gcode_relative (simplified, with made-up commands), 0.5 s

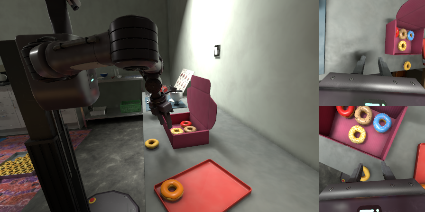R 441 -90 123, 23 11 -97, 43 -90 0, 49. L 473 309 168, 28 -40 -87, -7 -92 39, 35. Base. Camera 306 -732 431, 16 94 -31, 98 -19 -6

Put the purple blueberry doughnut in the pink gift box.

T1 G91 G1 X-81.1 Y6.4 Z-20.9 A-0.1 B-0.3 C15.2 S81.5
T2 G91 G1 X-0.8 Y-0.2 Z0.5
